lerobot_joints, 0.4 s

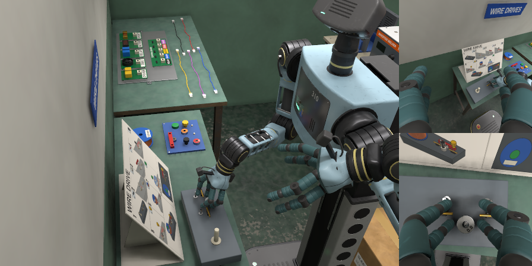R joints -4 -2 -37 110 -16 -85 117, 408 -20 68, 43 5 -90, 12 -99 0, 40, tips 19 -28 131, 19 28 131, -19 27 131, -19 -27 131. L joints -23 57 84 139 -67 90 -83, 328 332 510, 74 -44 -51, -45 -89 10, 112, tips 19 66 131, 19 -66 131, -19 -66 131, -19 66 131. Torso joints 785. Base. Camera 596 837 1056, -15 -77 -62, -98 18 1
{"right_j1.pos": -4.2, "right_j2.pos": -1.9, "right_j3.pos": -37.3, "right_j4.pos": 110.2, "right_j5.pos": -16.3, "right_j6.pos": -85.2, "right_j7.pos": 117.3, "right_grip.pos": 36, "right_thumb_x.pos": 18.6, "right_thumb_y.pos": -28.0, "right_thumb_z.pos": 131.3, "right_index_x.pos": 18.6, "right_index_y.pos": 28.0, "right_index_z.pos": 131.0, "right_middle_x.pos": -18.6, "right_middle_y.pos": 26.8, "right_middle_z.pos": 130.7, "right_ring_x.pos": -18.6, "right_ring_y.pos": -26.8, "right_ring_z.pos": 130.9, "left_j1.pos": -22.7, "left_j2.pos": 57.2, "left_j3.pos": 83.6, "left_j4.pos": 138.5, "left_j5.pos": -66.8, "left_j6.pos": 89.7, "left_j7.pos": -82.8, "left_grip.pos": 100, "left_thumb_x.pos": 18.6, "left_thumb_y.pos": 66.1, "left_thumb_z.pos": 131.0, "left_index_x.pos": 18.6, "left_index_y.pos": -66.1, "left_index_z.pos": 131.0, "left_middle_x.pos": -18.6, "left_middle_y.pos": -66.1, "left_middle_z.pos": 131.0, "left_ring_x.pos": -18.6, "left_ring_y.pos": 66.2, "left_ring_z.pos": 131.0, "t1.pos": 785.5, "forward.pos": 0.0, "left.pos": 0.0, "turn_left.pos": 0.0}

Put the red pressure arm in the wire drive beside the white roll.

{"right_j1.pos": -3.4, "right_j2.pos": -3.0, "right_j3.pos": -37.4, "right_j4.pos": 113.2, "right_j5.pos": -16.6, "right_j6.pos": -89.4, "right_j7.pos": 116.0, "right_grip.pos": 35, "right_thumb_x.pos": 18.6, "right_thumb_y.pos": -28.1, "right_thumb_z.pos": 131.2, "right_index_x.pos": 18.6, "right_index_y.pos": 28.1, "right_index_z.pos": 131.0, "right_middle_x.pos": -18.6, "right_middle_y.pos": 28.4, "right_middle_z.pos": 130.8, "right_ring_x.pos": -18.6, "right_ring_y.pos": -28.3, "right_ring_z.pos": 130.8, "left_j1.pos": -22.7, "left_j2.pos": 57.2, "left_j3.pos": 83.6, "left_j4.pos": 138.5, "left_j5.pos": -66.8, "left_j6.pos": 89.7, "left_j7.pos": -82.8, "left_grip.pos": 100, "left_thumb_x.pos": 18.6, "left_thumb_y.pos": 66.1, "left_thumb_z.pos": 131.0, "left_index_x.pos": 18.6, "left_index_y.pos": -66.2, "left_index_z.pos": 131.0, "left_middle_x.pos": -18.6, "left_middle_y.pos": -66.2, "left_middle_z.pos": 131.0, "left_ring_x.pos": -18.6, "left_ring_y.pos": 66.2, "left_ring_z.pos": 131.0, "t1.pos": 785.5, "forward.pos": 0.0, "left.pos": -0.2, "turn_left.pos": 0.0}
